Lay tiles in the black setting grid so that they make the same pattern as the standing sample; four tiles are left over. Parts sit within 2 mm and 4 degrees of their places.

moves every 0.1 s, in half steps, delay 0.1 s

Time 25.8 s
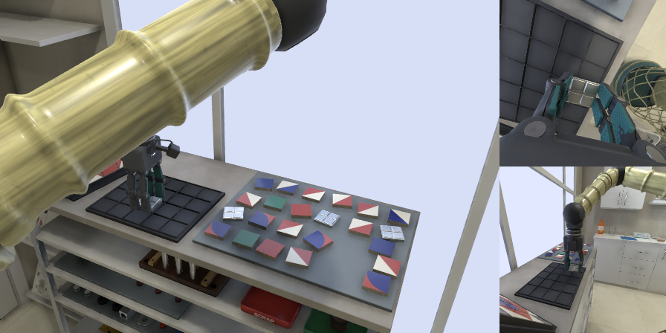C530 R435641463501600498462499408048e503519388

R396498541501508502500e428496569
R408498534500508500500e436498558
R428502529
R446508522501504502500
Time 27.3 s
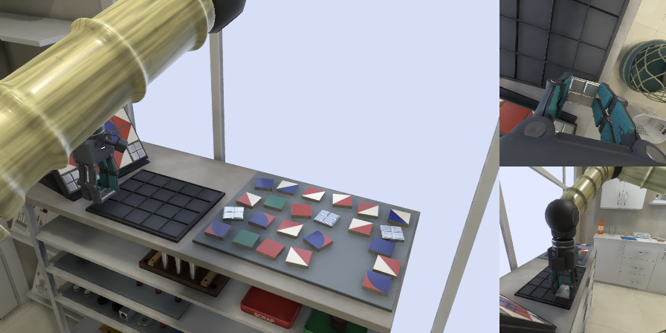C530 R410643473500600498455499410048e484519405

hold
hold
R501512502502500499500
R502526506e501518508
R501530504502502499500
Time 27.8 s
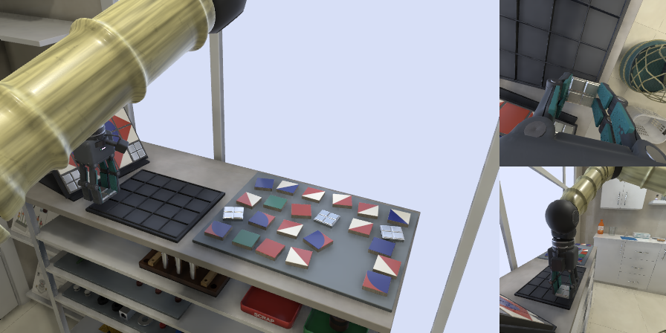C530 R410645473500600499456500410048e484521405

R503524501
R500514500
R497508499
hold
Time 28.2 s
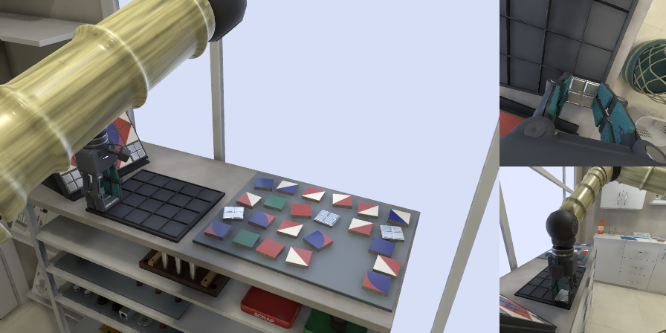C530 R410649473501600500455500411048e483522407

R500504500
hold
hold
R500500500
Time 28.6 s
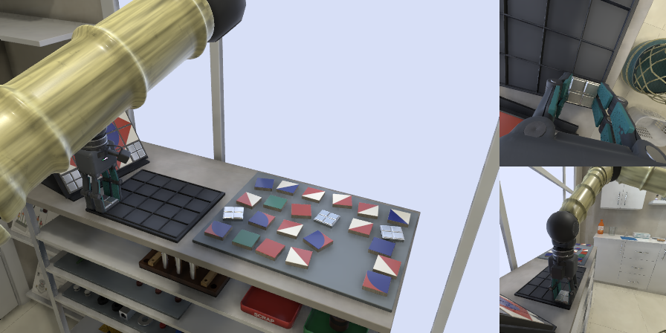C530 R410650473501600500455500411048e483523407

hold
hold
hold
R500500500500500500510
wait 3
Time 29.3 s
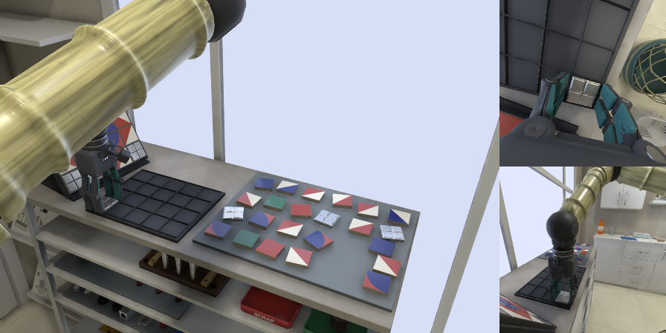C530 R410650473500600500455500411058e483523407

R497496499
R496486500
R496482500500498500463
R498488501
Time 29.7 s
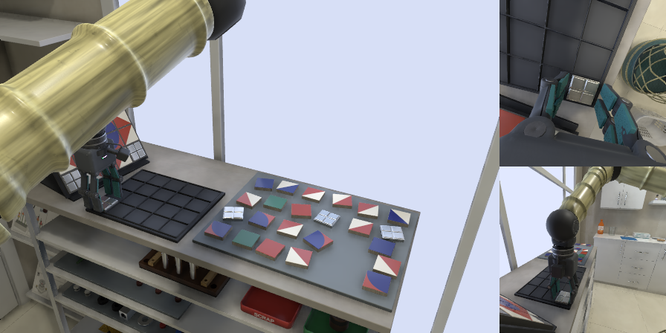C530 R410648473500600500455500411056e483521406

hold
hold
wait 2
R497502499
R498508501
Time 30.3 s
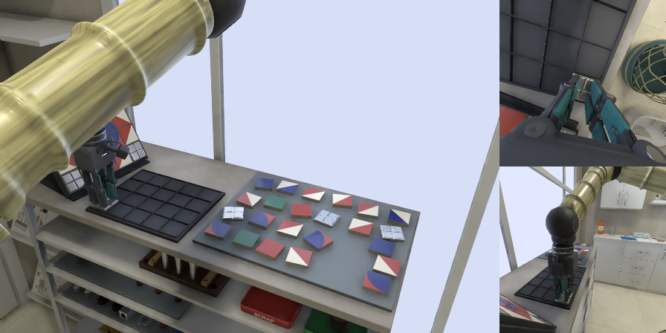C530 R410647473500600500456500410021e483521406

R500512500
R500508500
R499504498
hold
